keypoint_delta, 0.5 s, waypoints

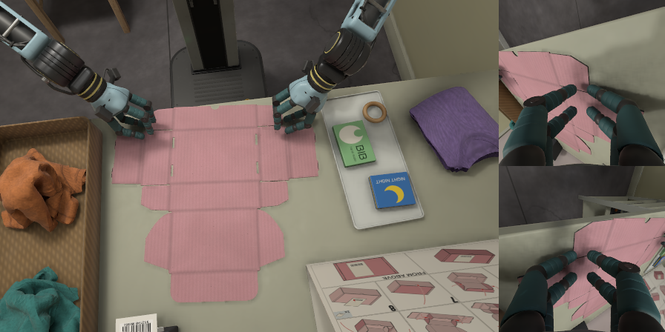R -268 701 345, 51 84 -21, 86 -48 16, 13, tips 18 -14 131, 19 15 131, -19 15 131, -19 -15 131. L 66 701 355, -49 84 -24, 87 48 -10, 13, tips 18 15 131, 19 -15 131, -19 -15 131, -19 15 131. Base. Camera 1507, -2 94 33, 100 2 0

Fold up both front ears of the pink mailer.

R511488500497503498505498500t500497501i500500500m500500500r500500500 L490489499503500499495496500t500502501i500500500m500500500r500500500 B500500500
